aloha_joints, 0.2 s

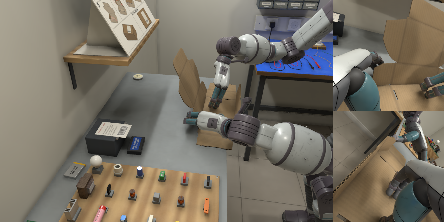R joints 38 30 -34 110 58 -71 -51, 592 -49 824, 24 2 -97, 5 100 3, 50, tips 20 22 153, 28 92 154, 6 94 154. L joints 18 15 3 107 63 -68 12, 602 138 840, -9 -79 -61, -99 10 1, 119, tips 21 34 140, 30 -150 140, 6 -150 141. Torso joints 513. Base. Camera 626 1035 1467, 14 -82 -55, -99 -17 -1
[0.309, 0.265, 0.057, 1.872, 1.103, -1.181, 0.211, 1.00, 0.021, 0.034, 0.140, 0.030, -0.150, 0.140, 0.006, -0.150, 0.141, 0.669, 0.532, -0.597, 1.923, 1.004, -1.242, -0.888, 0.42, 0.020, 0.022, 0.153, 0.028, 0.092, 0.154, 0.006, 0.094, 0.154, 0.513, 0.000, 0.000, 0.000]

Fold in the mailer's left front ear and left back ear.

[0.341, 0.243, 0.061, 1.781, 1.205, -1.183, 0.116, 1.00, 0.022, 0.034, 0.140, 0.030, -0.149, 0.141, 0.006, -0.150, 0.141, 0.662, 0.530, -0.599, 1.900, 1.018, -1.226, -0.916, 0.43, 0.022, 0.022, 0.153, 0.030, 0.093, 0.154, 0.006, 0.094, 0.154, 0.512, 0.000, 0.000, 0.000]
